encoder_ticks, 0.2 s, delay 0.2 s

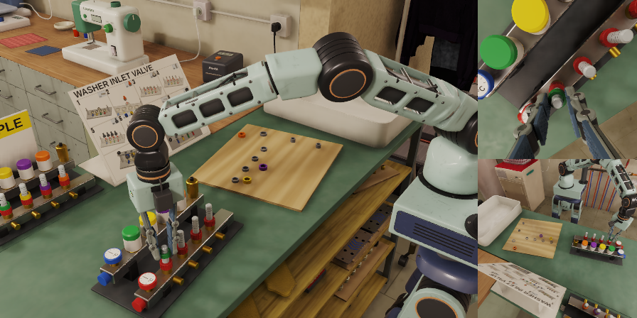R joints -60 59 -22 57 21 68 63, 447 502 113, -1 0 -100, -39 -92 0, 24. Torso joints 439. Base. Camera -136 960 765, 54 -66 -52, -78 -63 -1
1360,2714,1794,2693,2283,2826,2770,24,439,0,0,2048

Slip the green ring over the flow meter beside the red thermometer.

1362,2729,1799,2700,2285,2804,2767,0,439,0,0,2048
